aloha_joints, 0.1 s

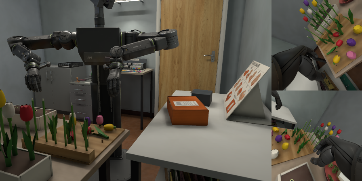R joints 31 87 -52 133 39 -30 55, 440 -251 197, 19 25 -95, 93 27 26, 18, tips 13 24 104, 18 54 105, 3 55 106, -10 55 102, -23 57 92. L joints 92 45 -109 126 40 -72 72, 475 124 184, 7 20 -98, -95 31 0, 52, tips 13 -7 104, 18 -72 105, 3 -72 105, -10 -72 102, -23 -75 92. Torso joints 731. Base. Camera 1397 215 413, -97 1 -23, 1 100 0
[1.602, 0.789, -1.898, 2.203, 0.701, -1.253, 1.253, 0.65, 0.013, -0.007, 0.104, 0.018, -0.072, 0.105, 0.003, -0.072, 0.105, -0.010, -0.072, 0.102, -0.023, -0.075, 0.092, 0.535, 1.514, -0.907, 2.318, 0.685, -0.520, 0.963, 0.22, 0.013, 0.024, 0.104, 0.018, 0.054, 0.105, 0.003, 0.055, 0.106, -0.010, 0.055, 0.102, -0.023, 0.057, 0.092, 0.731, 0.000, 0.000, 0.000]

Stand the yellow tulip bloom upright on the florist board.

[1.602, 0.798, -1.899, 2.208, 0.699, -1.249, 1.251, 0.65, 0.013, -0.007, 0.104, 0.018, -0.072, 0.105, 0.004, -0.072, 0.105, -0.010, -0.071, 0.102, -0.023, -0.075, 0.092, 0.537, 1.510, -0.905, 2.326, 0.678, -0.531, 0.970, 0.23, 0.012, 0.024, 0.104, 0.018, 0.054, 0.105, 0.003, 0.055, 0.106, -0.010, 0.055, 0.102, -0.023, 0.056, 0.092, 0.731, 0.002, -0.014, 0.038]
